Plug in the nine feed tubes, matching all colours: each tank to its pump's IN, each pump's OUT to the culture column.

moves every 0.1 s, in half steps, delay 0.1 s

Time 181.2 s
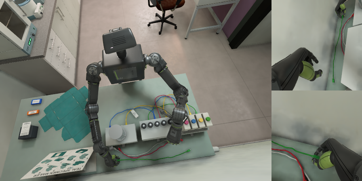C565 R448784229550587503506500400002t516535624i516558625m507544565r490542558l478541553e398741325 L547724264529594482554500584014t515473624i515433625m506457574r490460566l478461560e572724345

R500390508498498499500t501513496i502487495m500501498r500501498
R500390508494498498500t501515495i502485494
R502390507488498499500t502518494i503482493
R504390507482498499500t502516495i503484494l500501499
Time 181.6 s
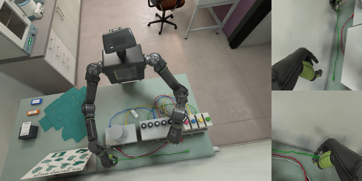C565 R449761231550587501507497400002t516535624i516558625m507545563r490543556l478541551e392737324 L547724264529594482554500584014t515473624i515433625m506457574r490460566l478461560e572724345

R506392510473496499500t501511496i502489496
R506390508467496499500
R508390508465496499500i501488496
R509392507463494498500
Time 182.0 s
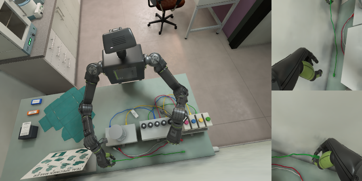C565 R449740231550586488509481402002t516535624i517558625m507545563r490543556l478542551e388734323 L547724264529594482554500584014t515473624i515433625m506457574r490460566l478461560e572724345

R510394507463494500500
R514394508465496500500
R528398510468496497500
R543404510469496498500
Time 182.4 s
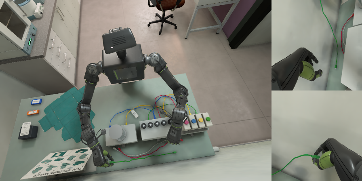C565 R452713232551578464512452413002t516535624i516558625m507545563r490543556l478542551e387731322 L547724264529594482554500584014t515473624i515433625m506457574r490460566l478461560e572724345

R557412510473498499500
R570418509478498498500
R575422508482498499500e550470468
R576424511482498499500
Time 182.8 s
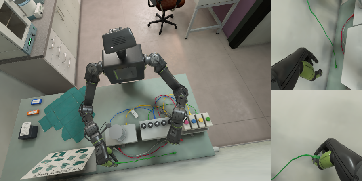C565 R462696233553570452513437423002t515535624i516558625m507545563r490543556l478542551e395728316 L547724264529594482554500584014t515473624i515433625m506457574r490460566l478461560e572724345

R576424511482498499500
R576426511482498499500
R576426511482498499500e550454477
R574424510482498499500t503511497e529438477
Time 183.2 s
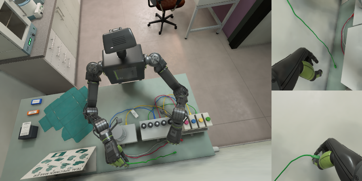C565 R482677234554562443515426434002t515535624i516558625m507545563r490543556l478542551e408720310 L547724264529594482554500584014t515473624i515433625m506457574r490460566l478461560e572724345

R566420510480498498500e527432478
R557414510480498498500t503514496i502486495e540440484
R543406508480498498500t502512496i502488495e541442488
R531398507480496498500t502511497i502488496
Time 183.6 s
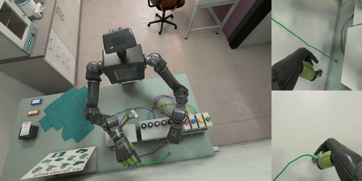C565 R497659236555552435515417446002t516535624i516558625m507545563r490543556l478542551e415706306 L547724264529594482554500584014t515473624i515433625m506457574r490460566l478461560e572725345

R515394506480496498500
R503394505480498498500t502513496i502487495
R495392503478498498500t502516495i502485494
R495392503478498498500t502518493i503482492
